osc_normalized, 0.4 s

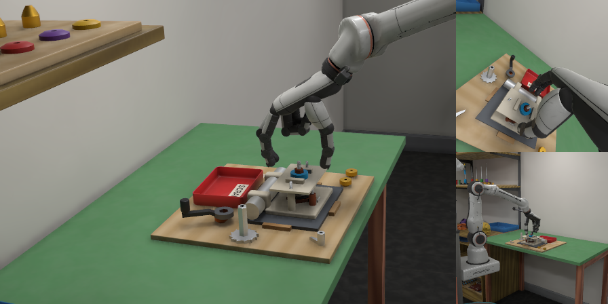R 585 3 126, 0 0 -100, 98 18 0, 94, tips 22 8 176, 34 124 178, 9 124 178, -14 57 94, -30 56 84. Base. Camera -66 1254 659, 52 -78 -34, -84 -53 -6

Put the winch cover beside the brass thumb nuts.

[0.009, -0.011, -0.126, 0.000, 0.000, 0.000, -0.38, 0.000, 0.000, 0.000, 0.000, 0.000, 0.000, 0.000, 0.000, 0.000, 0.000, 0.000, 0.000, 0.000, 0.000, 0.000, 0.000, 0.000, 0.000]
